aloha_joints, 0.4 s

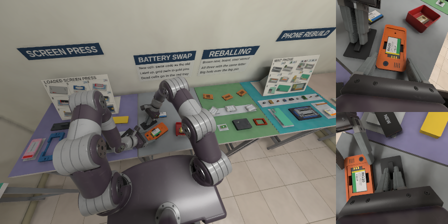R joints -15 49 17 80 45 50 44, 450 40 26, -24 49 -84, 89 45 1, 14. L joints 1 33 39 125 -54 -60 161, 340 42 22, 35 -68 -64, -89 -46 0, 77. Torso joints 684. Base. Camera 15 -15 731, 57 -12 -81, -21 -98 0
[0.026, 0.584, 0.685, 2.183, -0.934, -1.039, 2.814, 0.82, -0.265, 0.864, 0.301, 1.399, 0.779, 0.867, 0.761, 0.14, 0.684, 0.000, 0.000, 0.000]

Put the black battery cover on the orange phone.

[0.025, 0.583, 0.687, 2.183, -0.931, -1.042, 2.809, 0.71, -0.261, 0.719, 0.318, 1.519, 0.763, 0.855, 0.768, 0.00, 0.685, 0.000, 0.000, 0.000]
